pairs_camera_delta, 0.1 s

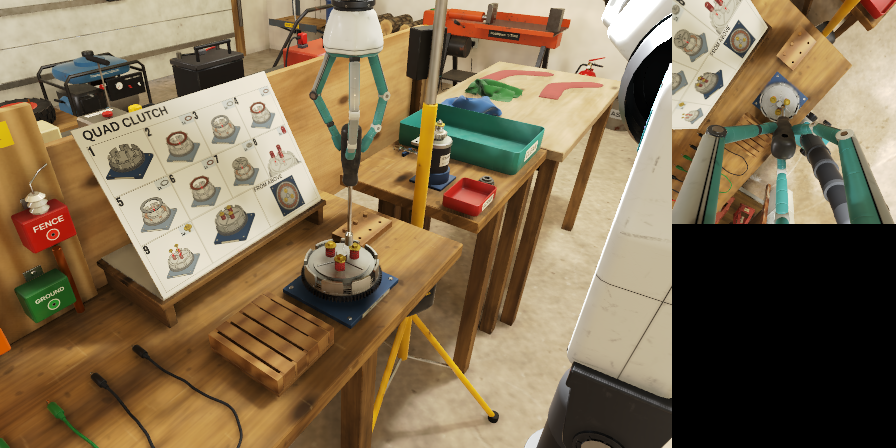R 25 -123 758, 1 84 54, 89 24 -39, 26, tips 0 -18 197, 12 12 198, -21 7 199. Base. Camera 591, 0 -84 -54

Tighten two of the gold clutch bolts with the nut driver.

position x=-8 y=+5 z=-7 rotation rx=-0.1 ry=-29.2 rz=-18.3 grip=+3 thumb thumb_x=+0 thumb_y=+29 thumb_z=-12 index index_x=-36 index_y=-24 index_z=-20 middle middle_x=+42 middle_y=-21 middle_z=-20
